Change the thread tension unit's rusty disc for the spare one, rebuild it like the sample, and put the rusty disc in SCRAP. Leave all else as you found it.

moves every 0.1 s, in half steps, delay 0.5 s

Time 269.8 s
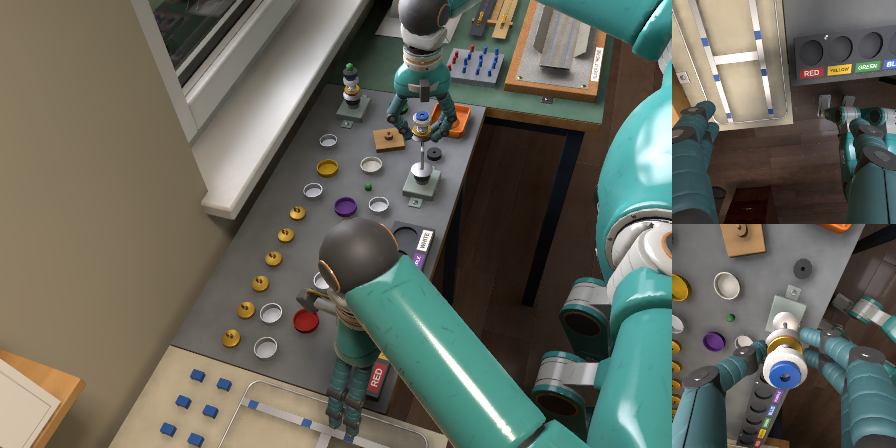C551 R520677443500600500600500500029t500476645i512523646m488523646e568634497 L495668324499600500549501587126t500575645i512426647m488426647e543629271

R500502498
R500502498
R500504498
hold
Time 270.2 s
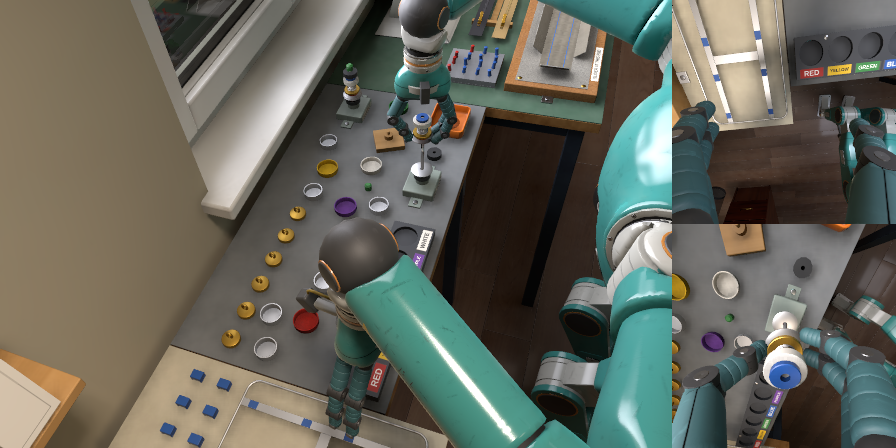C551 R520678442500600500600500500029t500476645i512523646m488523646e568633497 L495668324499600500549501587126t500575645i512426647m488426647e543629271

R500502498
R500502498
R500502498
R500502500
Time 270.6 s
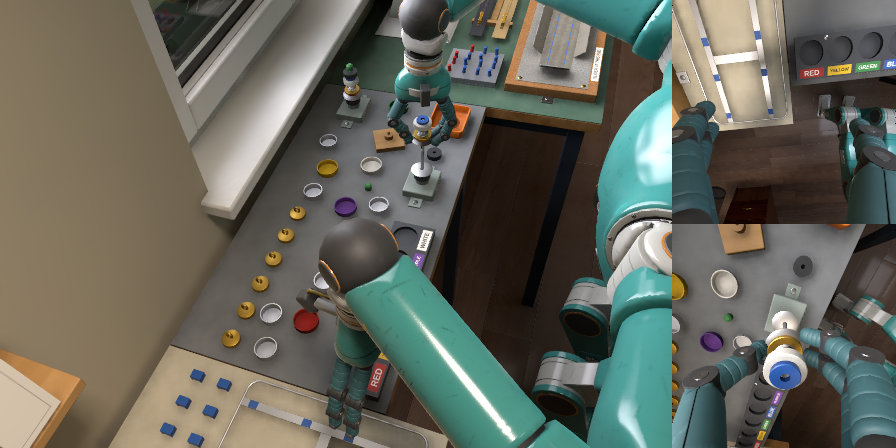C551 R520678442500600500600500500029t500476645i512523646m488523646e568634497 L495668324499600500549501587126t500575645i512426647m488426647e543629271

R500502500
R500502500
R500502500
R500504500
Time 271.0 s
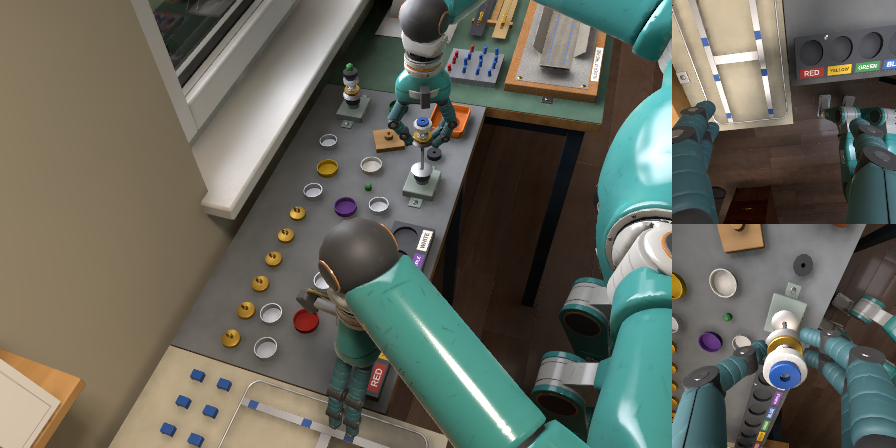C551 R520679441500600500600500500029t500476645i512523646m488523646e567634497 L495668324499600500549501587126t500575645i512426647m488426647e543629271

hold
R500502500
R500502500
hold
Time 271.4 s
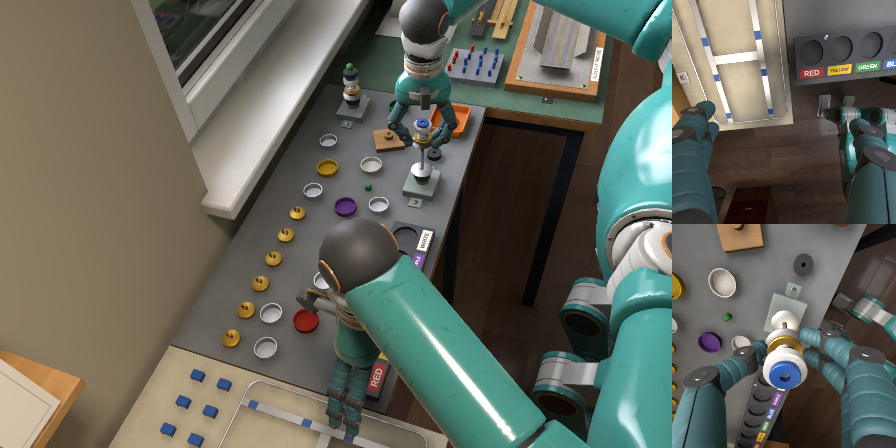C551 R520680441500600500600500500029t500476645i512523646m488523646e567635497 L495668324499600500549501587126t500575645i512426647m488426647e543629271

hold
hold
R500502500
R500504500
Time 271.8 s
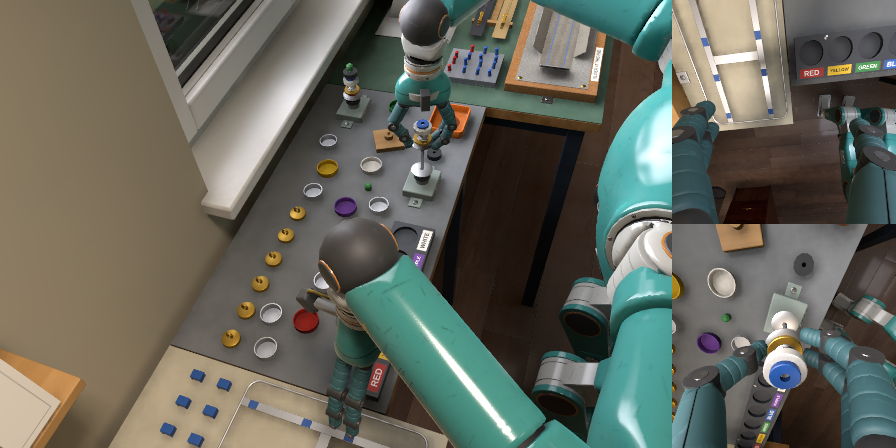C551 R520681441500600500600500500029t500476645i512523646m488523646e567635497 L495668324499600500549501587126t500575645i512426647m488426647e543629271

R500508500
R500508500
R500508500
R500508500
R500508500
R500508500
